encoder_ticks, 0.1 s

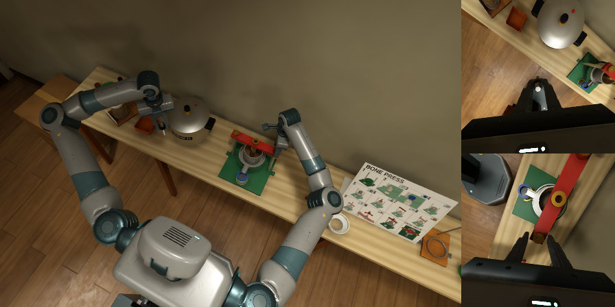R joints 80 17 -70 73 76 -103 124, 714 -89 258, -1 0 -100, 95 31 0, 50. L joints 106 64 -84 115 105 -105 -82, 503 375 409, 0 0 -100, 71 -70 0, 27. Torso joints 778. Base. Camera 44 -126 1411, 42 17 -89, 45 -89 5
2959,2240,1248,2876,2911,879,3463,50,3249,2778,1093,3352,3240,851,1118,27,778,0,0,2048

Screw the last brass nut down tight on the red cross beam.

3003,2257,1229,2899,2942,873,3409,50,3233,2693,1081,3323,3228,881,1220,20,782,0,0,2048
